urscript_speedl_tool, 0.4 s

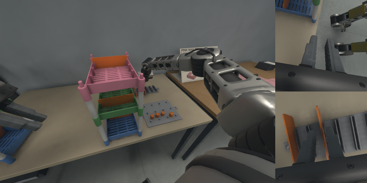R 40 386 631, -12 88 46, 97 0 25, 20. L -260 205 141, 55 82 16, 27 1 -96, 16. Base. Head -30 37. Camera 471, 0 61 80, 100 0 0

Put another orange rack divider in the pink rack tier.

speedl(in_tool([-0.049, 0.000, 0.080, 0.00, 0.00, 0.00]), a=5) # right
rq_move(209) # right
speedl(in_tool([0.000, 0.000, 0.000, 0.00, 0.00, 0.00]), a=5) # left
rq_move(219) # left
set_base([0.000, 0.000, 0.000])
set_head([0.00, 0.00])
